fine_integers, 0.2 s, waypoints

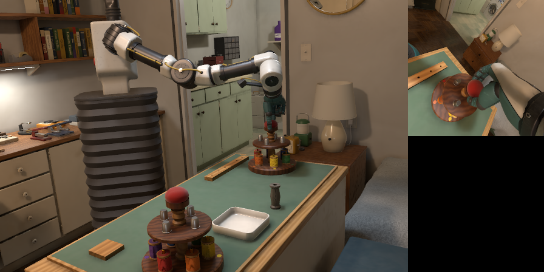R 550 -423 174, 0 0 -100, 40 92 0, 41, tips 16 18 124, 24 73 125, 7 75 125, -10 40 61, -21 39 55. Base. Camera 115 -1718 479, 14 96 -24, 99 -16 -7
55035,-42295,17423,-6389,-30737,-15,4103,1582,1800,12443,2436,7340,12523,662,7465,12514,-979,3952,6071,-2057,3908,5451,0,0,0

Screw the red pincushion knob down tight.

55062,-42319,17345,-6402,-30734,32,2717,1764,4809,11630,2253,5826,12135,615,5833,12022,-984,4059,5829,-2064,3909,5296,-7,2,4
